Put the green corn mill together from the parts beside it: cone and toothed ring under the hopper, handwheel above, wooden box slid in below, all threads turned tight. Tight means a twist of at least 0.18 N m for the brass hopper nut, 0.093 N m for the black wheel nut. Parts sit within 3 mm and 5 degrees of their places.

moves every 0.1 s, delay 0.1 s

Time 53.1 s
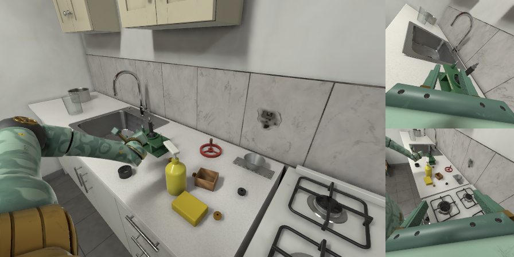C527 R583528256474549583582465546110e618564181 L427599417462517591584464542045e404548326 E544527

L496512460485483500500e493553481
L501512462482487500500e500552482
L505510466481492500500e505546484
L507508469481496500500e509542485
L508506473483499499500e511537487
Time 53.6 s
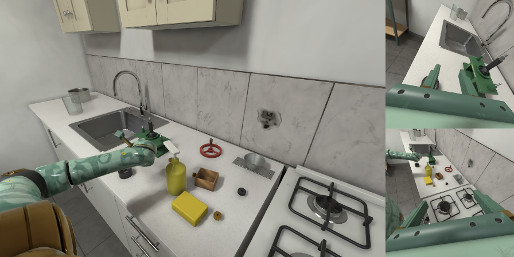C527 R583528256474549583582465546110e618564181 L428606395442545567570486570045e402580315 E544527

L507504478485501499500e512531490
L506503483488502500500e511525492
L505502488492502500500e510517494
L503501492495501500500e507510496
Le503504499
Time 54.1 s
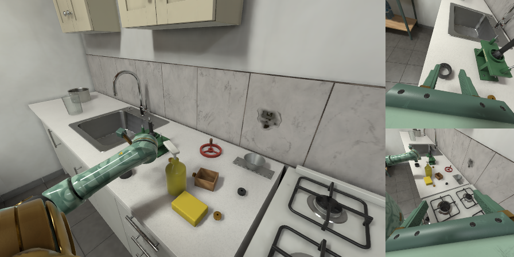C527 R583529256474549583582465546110e618564181 L431607386444559559572500569045e407592311 E544527

L500500499
L500500500500500500500
hold
hold
hold
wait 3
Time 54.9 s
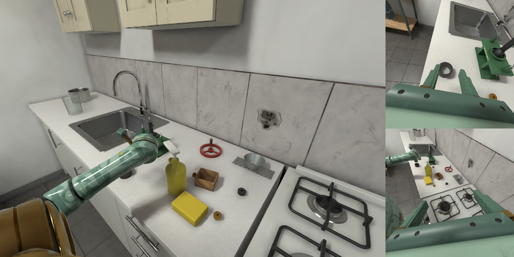C527 R583528256474549583582465546110e618564181 L432607386444559558572500569045e408592310 E544527

L498504501500500500540
L496509503
L493517505
L490524507
L489526508
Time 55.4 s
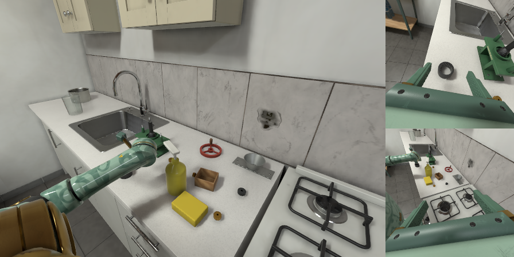C527 R583528256474549583582465546110e618564181 L429615388444559558572500569085e405590310 E544527

L488527508
L489524509
L490521509
L490518509
L491515508
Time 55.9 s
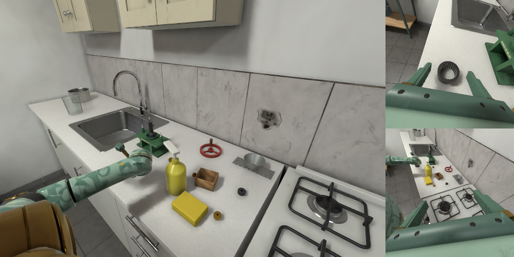C527 R583528256474549583582465546110e618564181 L422628393444559558572500569085e403587310 E544527

L494510506
L497507503
L499503501
hold
hold
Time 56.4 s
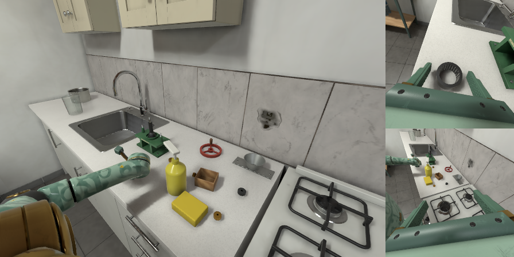C527 R583528256474549583582465546110e618564181 L421631395444559558572500569085e403587311 E544527

L500499500500500500463
hold
hold
hold
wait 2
L500490499
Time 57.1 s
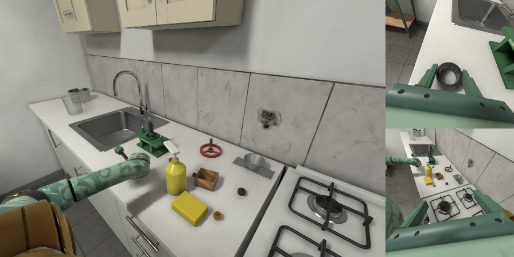C527 R583528256474549583582465546110e618564181 L421631395444559558572500569057e403587311 E544527

L500481499
L500476499
L500477499
L500485499
hold
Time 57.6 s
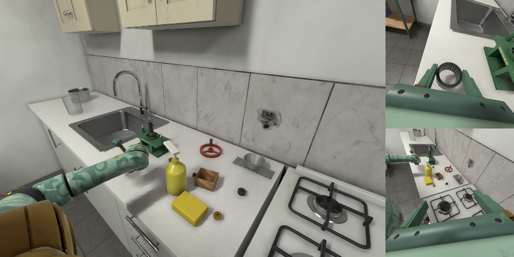C527 R583528256474549583582465546110e618564181 L421621395444559558572500569057e402585311 E544527

hold
hold
hold
B501506505
B502516513
B504527522
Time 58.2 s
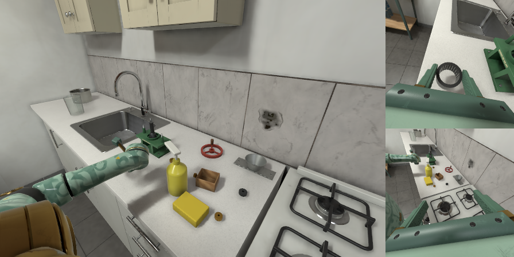C527 R583529256474549583582465546110e617564182 L420621395444559558572500569057e401585312 E544527

L497503502500500500500 B505537529
B506545535
B506550540
B507553543
B507553542
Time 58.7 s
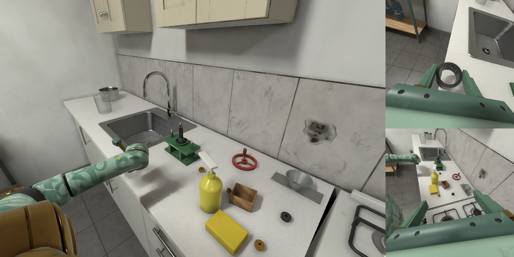C527 R583528256474549583582465546110e618564181 L421622395444559558572500569057e402585311 E544527

B506551540
B505545536
B505538531
B504529524
B503519515
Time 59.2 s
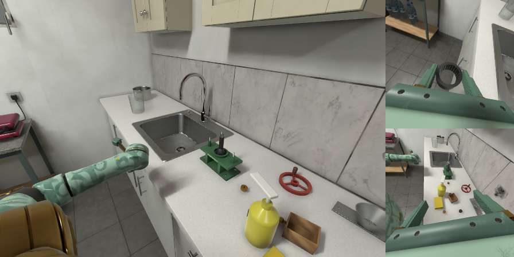C527 R583528256474549583582465546110e619564181 L421622395444559558572500569057e402585310 E544527

B502508506
B503507507
B508517516
B514530526
B519541536
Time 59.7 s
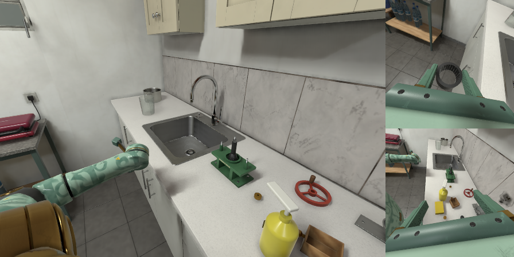C527 R583528256474548584582465546110e618565183 L420621395444558558572500569057e401585312 E544527

B522549543
B523553547
L500498499 B523554547
B523553546
B521547541
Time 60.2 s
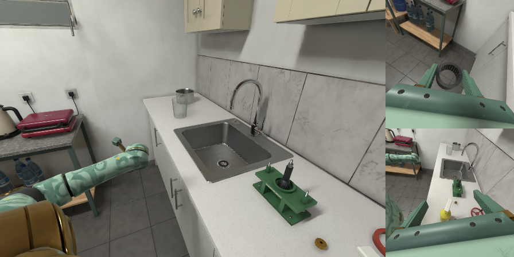C527 R583528256474549583582465546110e619564176 L421621395444559558572500569057e404585309 E544527

B517538534
B513528525
B508516514
hold
hold
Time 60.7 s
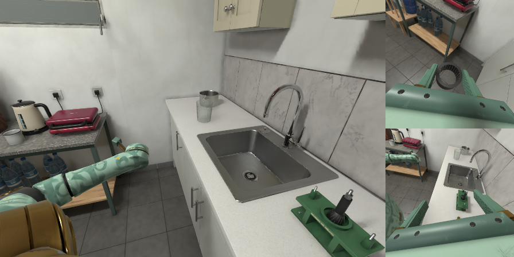C528 R583528256474549583582465546110e619564180 L421622394444559558572500569057e402585310 E544527

hold
hold
hold
hold
hold
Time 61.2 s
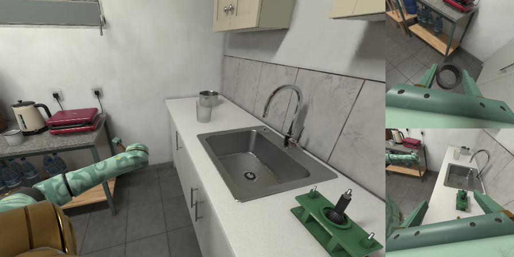C527 R583528256474549583582465546110e619564181 L421622395444559558572500569057e402585311 E544527

E499501
E486502
E462506
E429510
E398515
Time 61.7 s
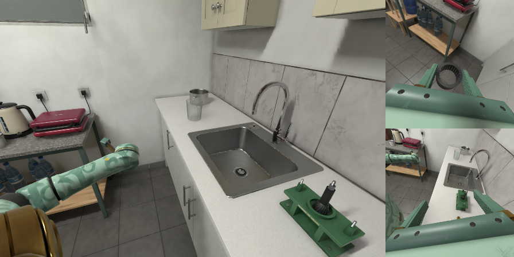C528 R580528263467549581577465553110e622564192 L406621387439559553565500576057e394584302 E539528

E372519
E357521
E352522
E358521
E375519
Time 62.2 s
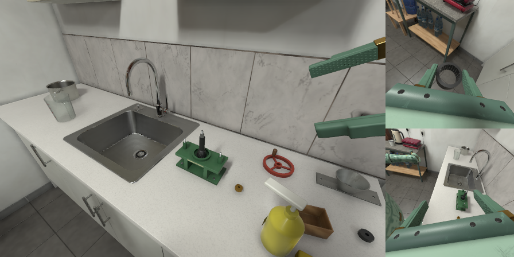C535 R528525310419549533516465592110e608561291 L318618273419559493492500600057e371581205 E493535

E401515
E436510
hold
hold
hold
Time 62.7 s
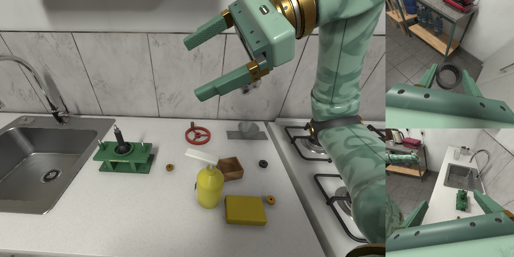C538 R497524316413549503483465592110e579560325 L313617208427559466458500591057e386580162 E473538

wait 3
L501499501
L505497506500502500500
L511495514500505500500
L518492525500509500500
L524489534500513500500
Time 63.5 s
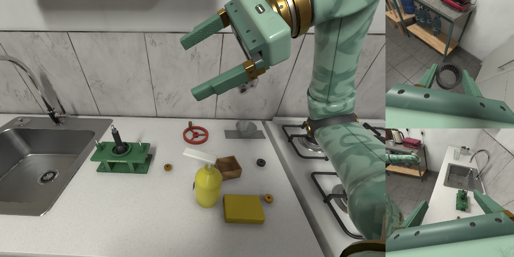C538 R496524316413549502482465592110e578560326 L315616209426559468460500592057e387580162 E472538

L528488539500515500500
L530488542500515500500
L531488542500515500500
L531488543500516500500
L531488543500516500500
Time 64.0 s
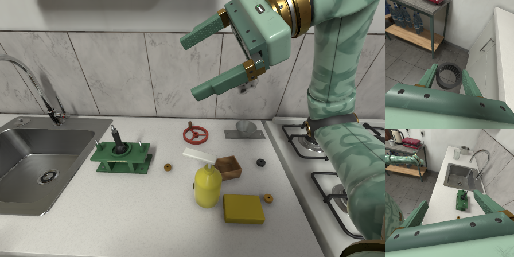C538 R496524316413549502482465592110e578560326 L332609233420559491489500599057e385583167 E472538

L531488543500516500500
L531488543500516499500
L531487543500517499500
L532487543500518500500
L533488543500518500500
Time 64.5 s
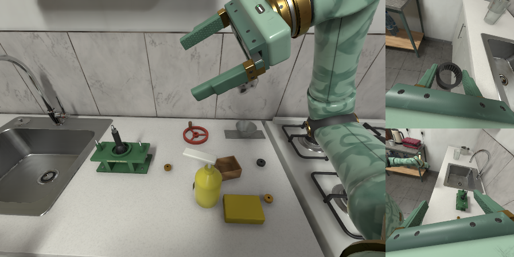C538 R496524316413549502482465592110e578560326 L349603256421560515520501598057e384588180 E472538

L533488544501518500500
L533487544501518500500
L533487543500518500500e503509532
L533488543500518499500
L534487543500518499500
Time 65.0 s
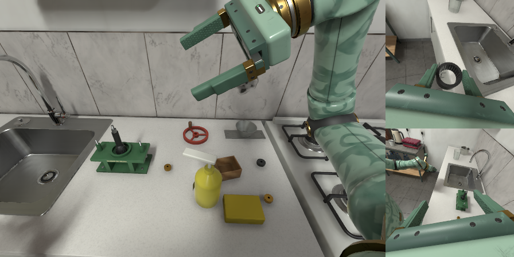C538 R496524316413549502482465592110e578560326 L365597278429560538548501588057e384592193 E472538

L534487543501518500500
L534487543501518500500
L534487543500518499500
L535487543500518499500
L536487542501518500500
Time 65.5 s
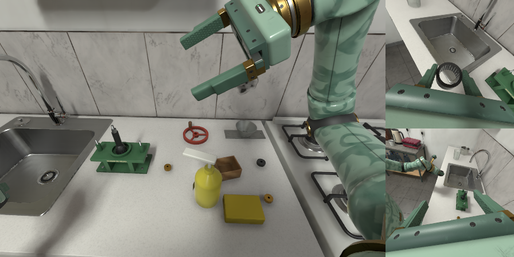C538 R496524316413549502482465592110e578560326 L385590304448561560576500565057e386592216 E472538

L535487541501518500500
L535486542501518499500e510493533
L535486542500517499500
L535487541500516500500
L535487540501516500500
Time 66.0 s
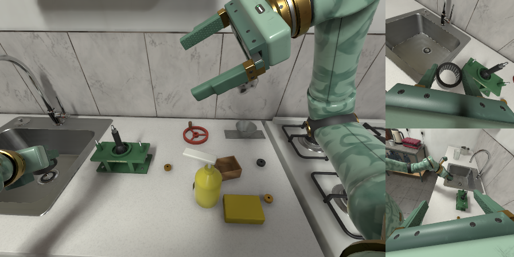C538 R496524316413549502482465592110e578560326 L402584325469561573592500540057e390588230 E472538

L535486540501516499500
L535486540501516499500
L534487539501516500500e517486529
L534486538501515500500e519486529
L531487535501514499500e518484526
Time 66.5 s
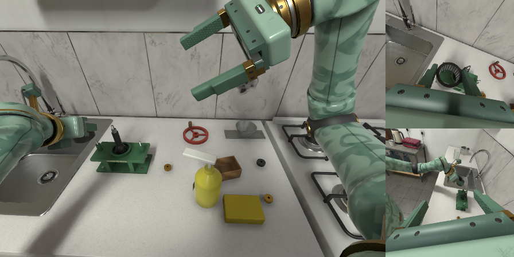C538 R496524316413549502483465592110e578560326 L423577349494561579600500508057e400579251 E472538

L524490526501511499500
L515492516501507500500
L507496507
L503498502
hold
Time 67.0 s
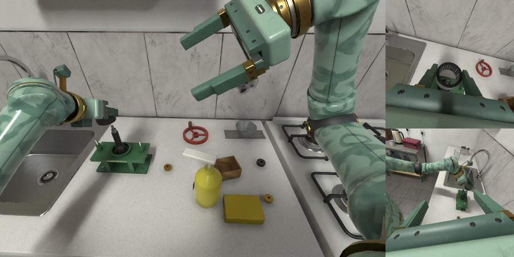C538 R496524316413549502482465592110e578560326 L432574360505561579600499494057e404574257 E472538

hold
L501500500
L503502500
L505507500501500500500
L505513501
L502519500
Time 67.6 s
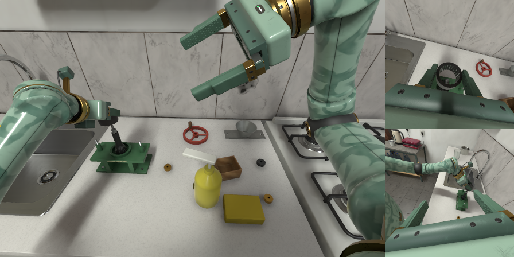C538 R496524316413549502482465592110e578560326 L434577360505560580600499494057e405576256 E472538

L500522499
L499523499
L500524499
L500524499
L500524499
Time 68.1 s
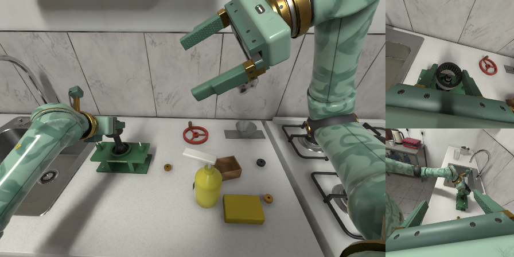C538 R496524316413549502482465592110e578560326 L434588360505560580600499494057e406581253 E472538

L500522499
L500521498
L500515499
L500510499
hold
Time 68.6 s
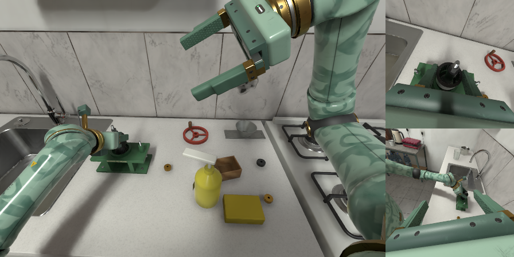C538 R496524316413549502482465592110e578560326 L434601360505560580600499494057e407587250 E472538

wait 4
L500498499
hold
hold
hold
L501500499
L502502500
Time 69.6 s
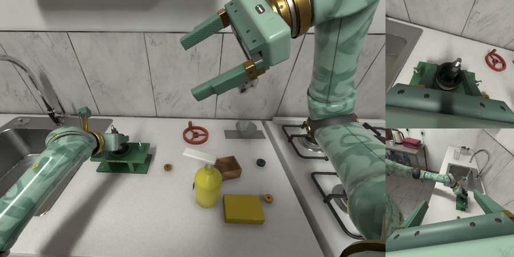C538 R496524316413549502482465592110e578560326 L434602360505560580600499494057e407587250 E472538

L503503500
L502503499
L501504499e503505498
L500504499
L500504499
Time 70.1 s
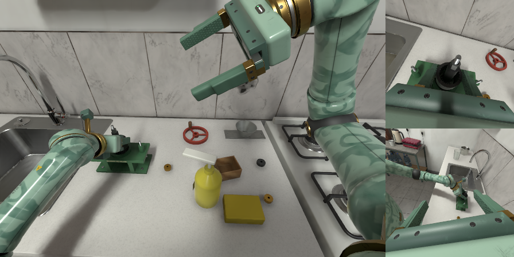C538 R496524316413549502482465592110e578560326 L434604360506560580600499494057e408588250 E472538

L500504499
L500504499
L500503500501500500500
L500503500
L500504499
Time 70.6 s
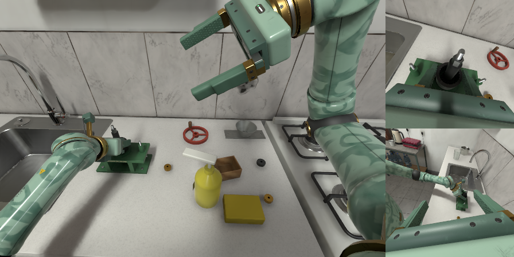C538 R496524316413549502482465592110e578560326 L434606360505560580600499494057e408589249 E472538

L500504499
L500504499
L501503499
hold
hold
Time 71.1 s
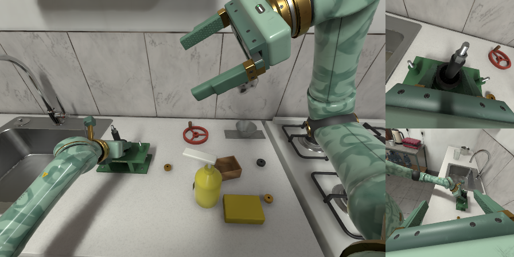C538 R496524316413549502482465592110e578560326 L434609360505559580600499494057e408590248 E472538

hold
L500500500500500500514
hold
hold
L500500499
L500499498
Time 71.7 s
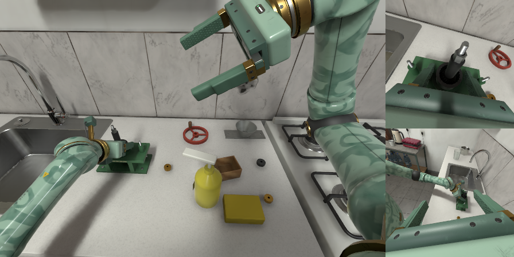C538 R496524316413549502482465592110e578560326 L434609360505559580600499494071e408590248 E472538

L500495494
L499491488
L498484479
L497478472
L494475468500499500500
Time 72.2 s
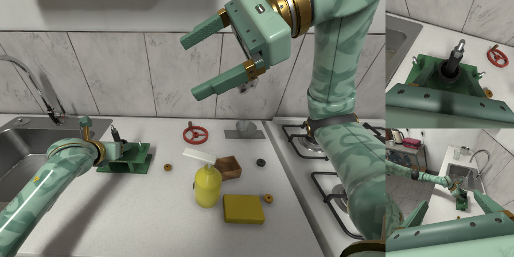C538 R496524316413549502482465592110e578560326 L434604353505559580600499494071e403591243 E472538

L489475468500497500500e485502483
L479475469501493500500e485501482
L470475470501490500500e482498481
L464475471501489501500e482496481
L462474471502488501500
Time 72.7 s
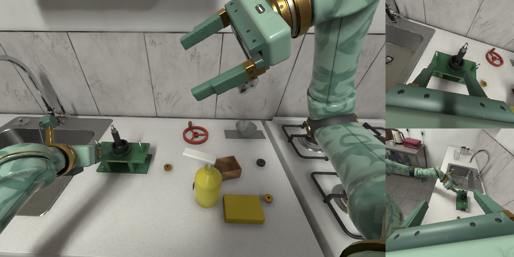C538 R496524316413549502482465592110e578560326 L425591337497558581600499504071e396591235 E472538

L461474471502487501500
L461474470502486501500
L460474470502486501500e485492483
L460474470502486501500e486491483
L461474470502486501500e485489483
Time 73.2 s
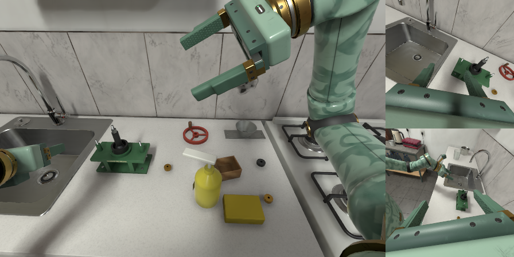C538 R496524316413549502482465592110e578560326 L401576320475554580595500530071e385586223 E472538

L461474470502487500500e485487483
L462475471502488500500e485486482
L465476473502488501500e487486483
L473481478501491501500e491489488
L483488486500494501500
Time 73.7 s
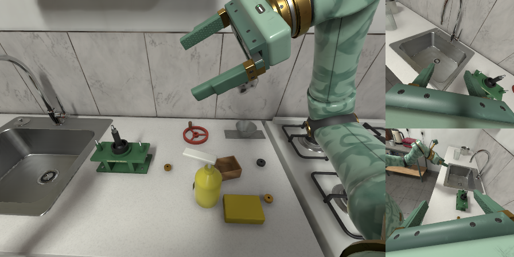C538 R496524316413549502482465592110e578560326 L382563305456550574586500551071e378580213 E472538

L491494493
hold
hold
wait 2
L500500500
L500501500
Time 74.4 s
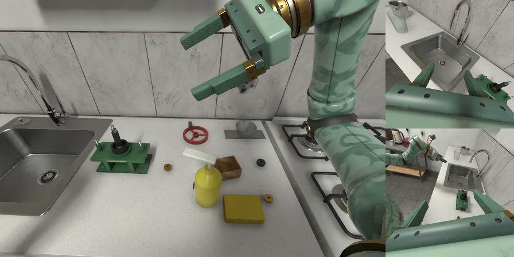C538 R496524316413549502482465592110e578560326 L378561302453550573584500554071e377578213 E472538

hold
hold
hold
R504505504499501500500
R510511511499503500500
R518519519498505500500
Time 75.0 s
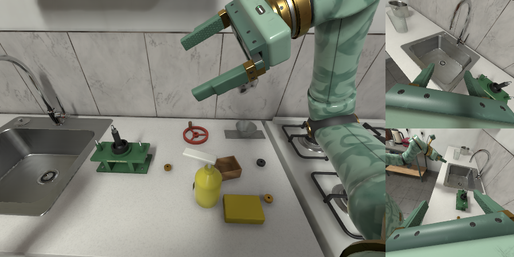C538 R497525317413549503484466593110e581562324 L378561302453550573584500554071e377579212 E472538

R523526526497507500500
R526530530496508500500e527527475
R527532531496508500500e524527473
R527532532496508500500e522524473
R528531533496509499500e518520475
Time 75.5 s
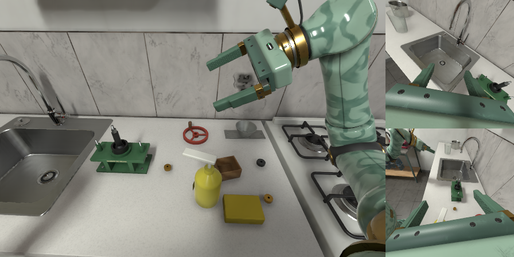C538 R511541332413549511496472596110e595577310 L378561302453550573584500554071e377579212 E472538

R529531533496510499500
R529530533496510500500
R529530534496510500500
R530530535495510499500
R530530535495510499500e504509488
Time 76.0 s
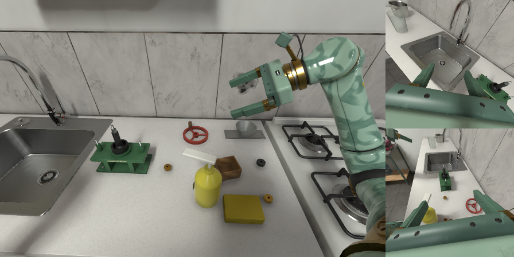C538 R526558351416550522513480597110e602584299 L378561302453550573584500554071e377579212 E472538

R530530535496510500500
R530530535495511500500
R530530535495511500500
R529530534496510500500
R528532533496509500500e497503500
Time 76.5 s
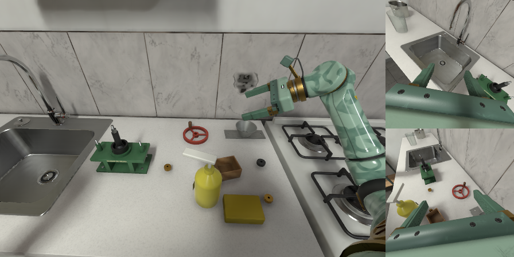C538 R543574370421552532531489594110e603587295 L378561302453550573584500554071e377578212 E472538

R527534531496509500500e495504502
R526536530496509499500e494503503
R526537530496508499500e493502506
R526536529497508500500
R524536528497508500500
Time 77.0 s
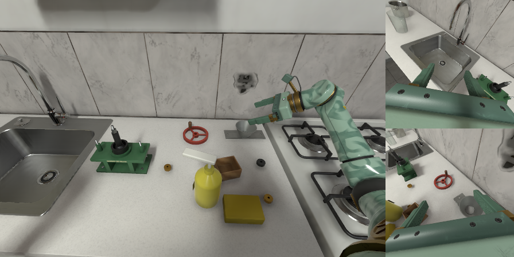C538 R558594387427555540545496589110e599588297 L378561302453550573584500554071e377579213 E472538

R522533527497508500500
R517525521497506500500
R511516513498504500500
R505507506
hold
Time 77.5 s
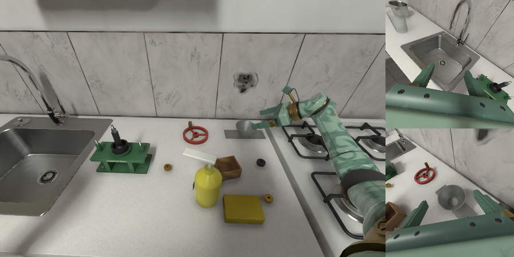C538 R567607397431557544554500584110e596586302 L378561302453550573584500554071e377578212 E472538

R500500500
hold
R499500500
R497502501
R494506502
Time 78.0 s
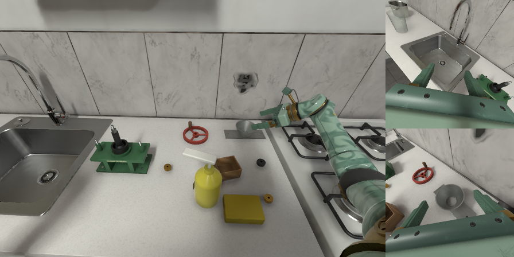C538 R567608398431557545554500584110e596587302 L378561302453550573584500554071e377578212 E472538

R489512504
R486516505
R486517506
R487517507
R489515507
